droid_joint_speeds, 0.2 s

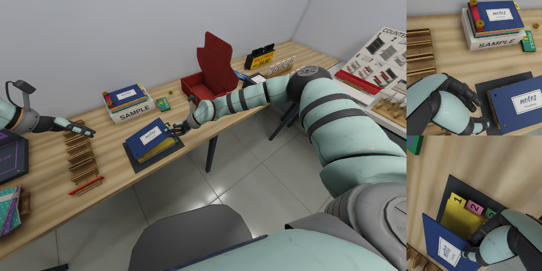R joints 89 46 -103 94 -38 19 -81, 495 28 83, 1 100 -5, 7 -5 -100, 0, tips 13 32 105, 18 43 106, 3 43 105. L joints 36 60 -8 107 123 -112 123, 471 255 180, -25 -79 -57, -63 -31 71, 19, tips 12 -24 105, 18 -55 105, 3 -55 105. Torso joints 231. Base. Camera 141 -19 544, 54 -17 -82, -25 -97 4

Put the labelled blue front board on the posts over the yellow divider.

[0.03, 0.00, -0.04, 0.04, 0.01, -0.06, 0.06, 1.00, 0.000, 0.000, 0.000, 0.000, 0.000, 0.000, 0.000, 0.000, 0.000, 0.00, 0.00, 0.00, 0.00, 0.00, 0.00, 0.00, 0.76, 0.000, 0.000, 0.000, 0.000, 0.000, 0.000, 0.000, 0.000, 0.000, 0.000, 0.000, 0.000, 0.00]
